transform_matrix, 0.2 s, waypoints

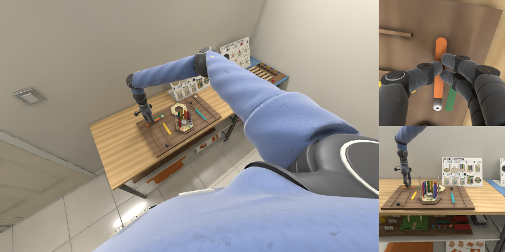R 817 49 62, -1 -1 -100, 94 35 -1, 0, tips 0 -11 176, 15 8 178, -15 8 178. Base. Head -20 55. Camera 127 -28 897, 53 -19 -82, -34 -94 0
matrix: -0.348 0.937 -0.008 0.817 0.937 0.348 -0.010 0.049 -0.007 -0.011 -1.000 0.062; gripper: 0.000; thumb: 0.000 -0.011 0.176; index: 0.015 0.008 0.178; middle: -0.015 0.008 0.178
base: 0.000 0.000 0.000
head: -0.346 0.962

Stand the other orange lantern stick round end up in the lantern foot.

matrix: -0.347 0.938 -0.011 0.817 0.938 0.347 -0.011 0.048 -0.007 -0.014 -1.000 0.064; thumb: 0.000 -0.003 0.173; index: 0.015 0.001 0.175; middle: -0.015 0.001 0.175
head: -0.344 0.961
